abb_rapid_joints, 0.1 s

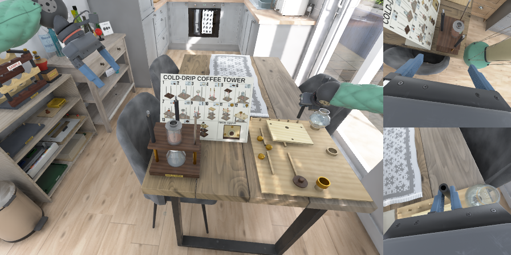R joints 101 73 -120 98 46 -42 67, 855 -626 130, 68 -19 -71, -28 -96 0, 15. L joints 90 55 -76 105 118 -82 -49, 737 203 379, -10 -52 -85, -98 19 1, 110. Torso joints 643. Base. Camera 146 -10 650, 75 -7 -66, -9 -100 0
T_ROB_R: MoveAbsJ [100.9,72.7,-119.7,98.5,46.3,-42.0,67.1], vmax, fine, tool0;
T_ROB_R: g_MoveTo 15.1;
T_ROB_L: MoveAbsJ [90.1,54.9,-76.0,105.0,117.9,-82.4,-49.0], vmax, fine, tool0;
T_ROB_L: g_MoveTo 110.0;
Set_torso [643.0];
Set_base [0.0,0.0,0.0];

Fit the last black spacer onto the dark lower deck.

T_ROB_R: MoveAbsJ [101.7,73.4,-118.4,102.4,45.7,-45.6,68.3], vmax, fine, tool0;
T_ROB_R: g_MoveTo 9.8;
T_ROB_L: MoveAbsJ [90.1,54.8,-76.0,105.0,117.9,-82.4,-49.0], vmax, fine, tool0;
Set_base [-0.1,0.0,0.0];
